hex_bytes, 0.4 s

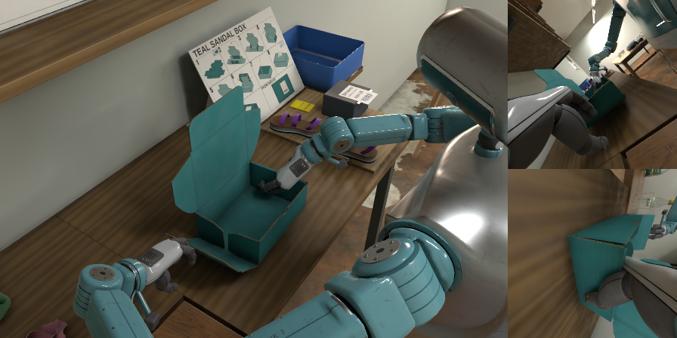R 38 819 970, -56 64 52, -55 19 -81, 7, tips 15 43 124, 21 66 124, 4 64 125. L -149 764 624, 21 91 37, -45 42 -78, 44, tips 15 -17 124, 21 -76 125, 4 -76 125. Base. Camera 853, 0 62 78, 100 1 0

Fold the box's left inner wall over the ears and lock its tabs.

800800800800800800FFF8008008008008008008008008007FF80480A81380A7FC8A4800800800800800800800800800800800800
